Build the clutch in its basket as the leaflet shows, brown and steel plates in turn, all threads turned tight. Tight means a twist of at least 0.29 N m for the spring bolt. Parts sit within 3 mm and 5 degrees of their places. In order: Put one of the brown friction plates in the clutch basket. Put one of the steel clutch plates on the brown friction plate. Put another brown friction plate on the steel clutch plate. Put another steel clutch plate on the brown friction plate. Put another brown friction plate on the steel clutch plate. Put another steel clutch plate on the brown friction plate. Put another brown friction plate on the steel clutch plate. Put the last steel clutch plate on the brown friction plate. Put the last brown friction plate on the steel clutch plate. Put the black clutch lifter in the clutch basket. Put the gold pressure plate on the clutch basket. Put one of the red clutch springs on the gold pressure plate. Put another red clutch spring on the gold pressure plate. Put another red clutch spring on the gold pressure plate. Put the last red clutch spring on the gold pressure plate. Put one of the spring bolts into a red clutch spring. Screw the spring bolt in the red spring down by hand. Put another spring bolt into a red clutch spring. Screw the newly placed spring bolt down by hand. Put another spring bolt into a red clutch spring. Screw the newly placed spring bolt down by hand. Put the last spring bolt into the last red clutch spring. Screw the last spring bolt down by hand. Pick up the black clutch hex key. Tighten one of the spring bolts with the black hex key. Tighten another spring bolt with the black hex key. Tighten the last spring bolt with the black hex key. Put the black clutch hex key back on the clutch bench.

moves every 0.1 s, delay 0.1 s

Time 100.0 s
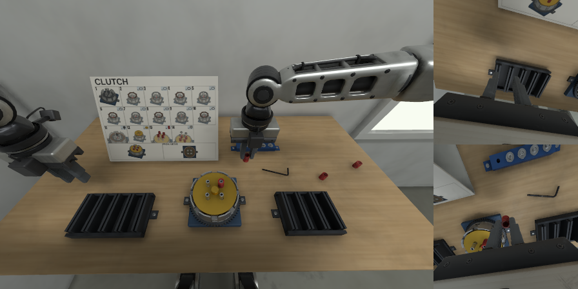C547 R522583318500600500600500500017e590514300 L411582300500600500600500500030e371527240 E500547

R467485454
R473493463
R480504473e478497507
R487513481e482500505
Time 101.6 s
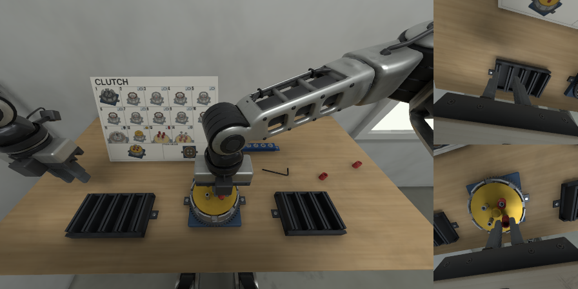C547 R504588293500600500600500501017e573514306 L411582300500600500600500500030e371527240 E500547

R500504500500500500510
R500500500500500500509
R500499500
R500493500
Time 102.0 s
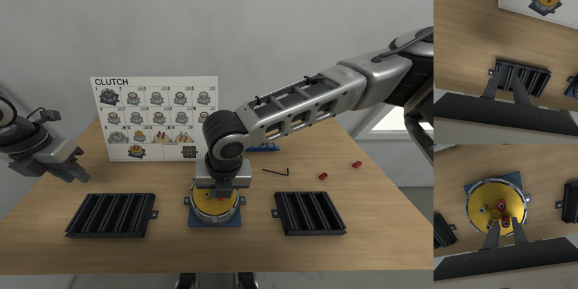C547 R504590293500600500600500501026e572516307 L411582300500600500600500500030e371527240 E500547

R500486500
R500484500
R500486500
R500492500
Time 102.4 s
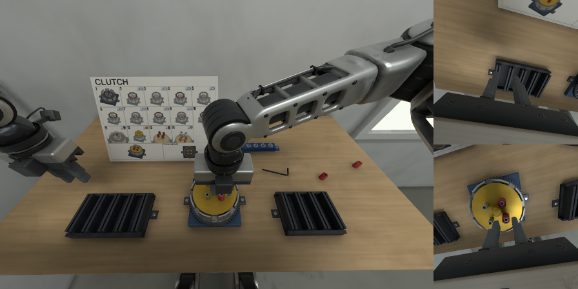C547 R504585293500600500600500501026e573513306 L411582300500600500600500500030e371527240 E500547

hold
hold
hold
R515502504500500500506
R531505509
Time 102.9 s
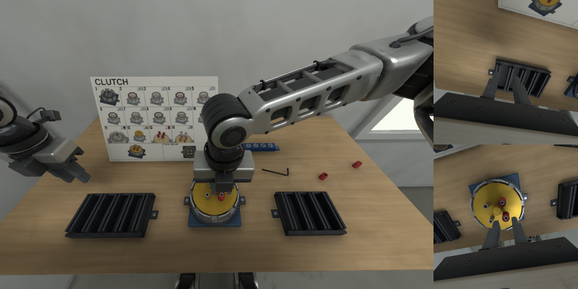C547 R505584293500600500600500501026e573512306 L411582300500600500600500500030e371527240 E500547

R546508513e547503483
R555510515e556504475
R559511516e558506468
R561511516
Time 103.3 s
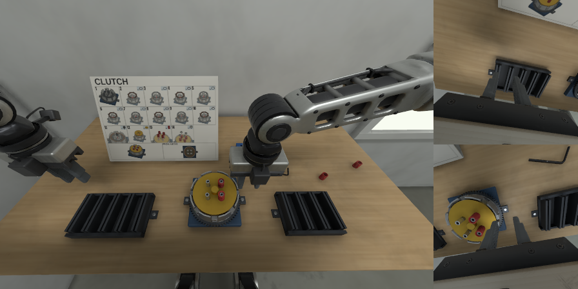C547 R525587299499600500600501501032e592514299 L411582300500600500600500500030e371527240 E500547

R561511516
R561511516500501499500
R561511517
R560511516500500499500e530507458
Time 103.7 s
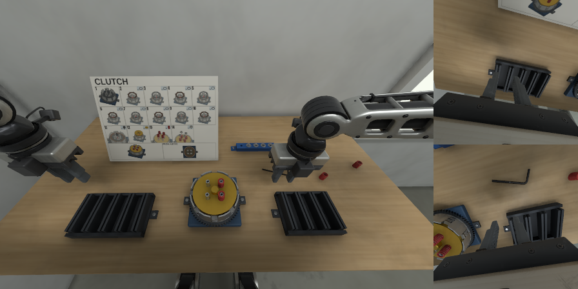C547 R551592305499600500600501500032e614518281 L411581300500600500600500500030e371527240 E500547

R560511517
R560510517
R560511516
R556510515
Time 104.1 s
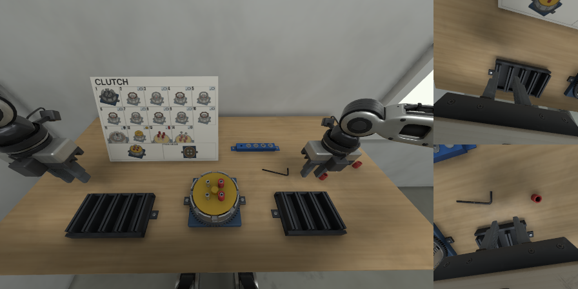C547 R577597313499600500600501500032e625522264 L411582300500600500600500500030e371527240 E500547

R545507513
R532505509
R516503505
R505501502
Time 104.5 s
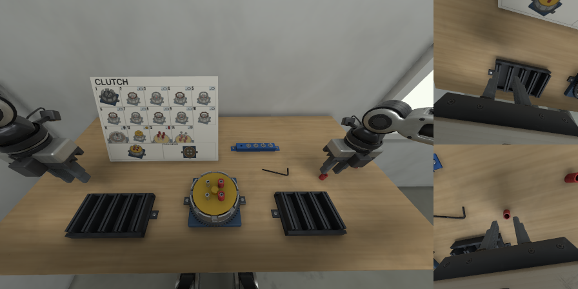C547 R595600317500600500600500501032e628525256 L411582300500600500600500500030e371527240 E500547

hold
hold
R499508501
R498515502
R498518501
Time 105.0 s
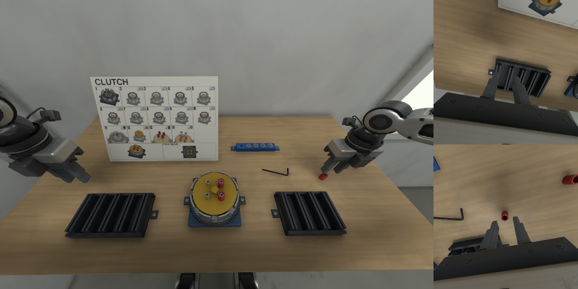C547 R595602318500600500600500501032e627526258 L411582300500600500600500500030e371527240 E500547

R499515500e497499506
R500509500
R500503501500500500468
R500501500
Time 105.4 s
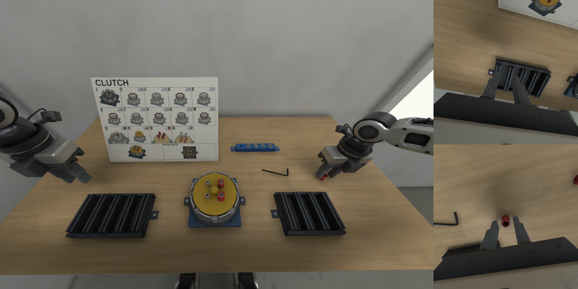C547 R594608318500600500600500501031e627526260 L411583300500600500600500500030e371527240 E500547

hold
hold
R500499500
R500495500
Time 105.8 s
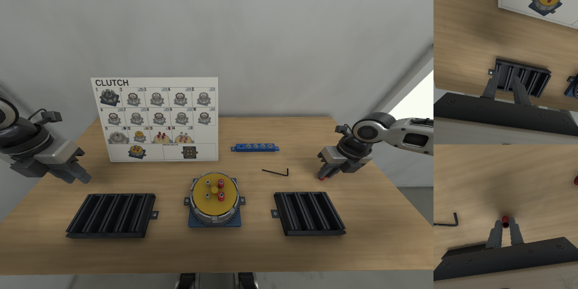C547 R594608318500600500600500501017e627526259 L411583300500600500600500500030e371527240 E500547

R498489500
R488483498
R474479496
R456479493
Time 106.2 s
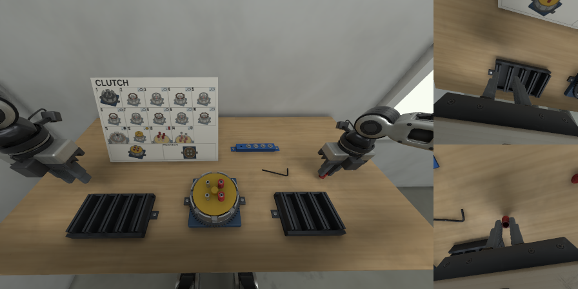C547 R591603317500600500600500501017e627525259 L411582300500600500600500500030e371527240 E500547

R442481491e489490525
R436483490
R436482490
R436482490
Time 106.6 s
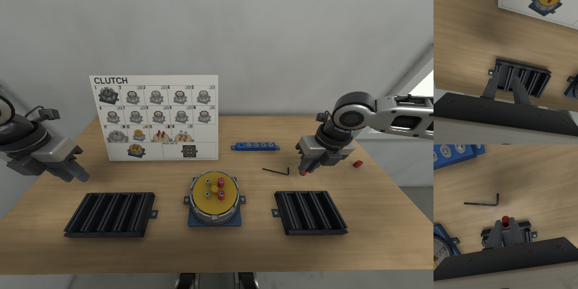C547 R567593314501600500600499501017e623520269 L411581300500600500600500500030e371527240 E500547

R436483490
R435483490e460484543
R435483490e454483541
R435483490e450484537
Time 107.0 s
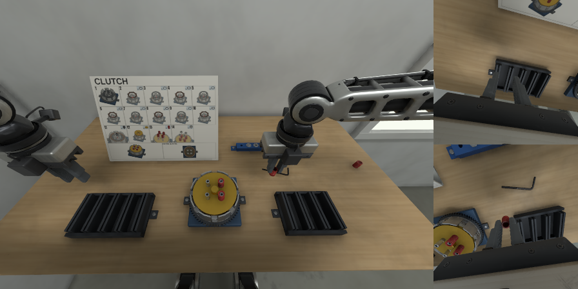C547 R536585309501600500600499501017e603513291 L411582300500600500600500500030e371527240 E500547

R436483490
R436482490
R439484490
R449493492
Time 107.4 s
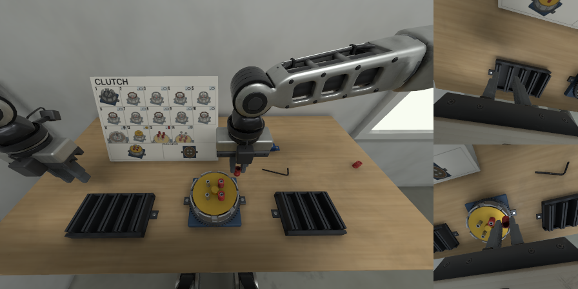C547 R508578304501600500600499500017e579509303 L411582300500600500600500500030e371527240 E500547

R461502494
R473512496
R482516497e479504504
R491512498e489502502
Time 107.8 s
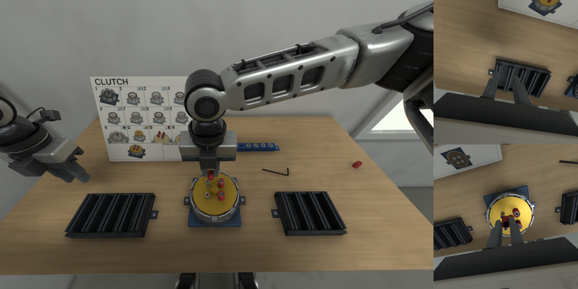C547 R496581302501600499600499501017e567510306 L411582300500600500600500500030e371527240 E500547

R497504500e498502501
hold
hold
R500502500
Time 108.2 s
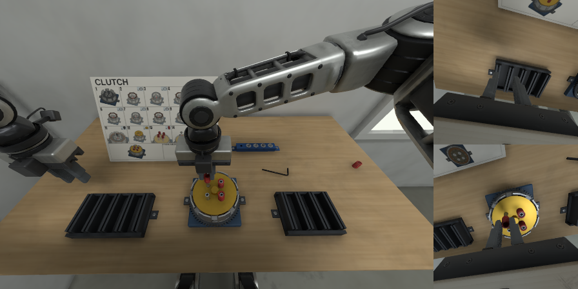C547 R495583302500600500600500501017e565511307 L411582300500600500600500500030e371527240 E500547

R500505500
R501507500
R501508500
R500513500
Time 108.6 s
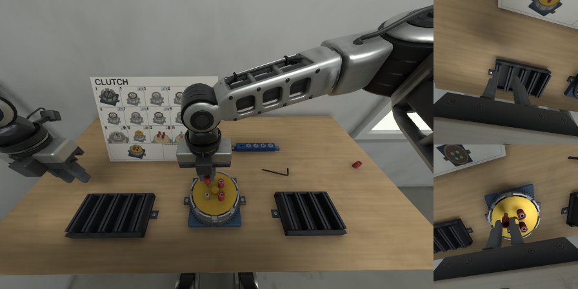C547 R495586302500600500600500501017e564512307 L411582300500600500600500500030e371527240 E500547

R500517500
R500513500
R500505500501500500510
hold
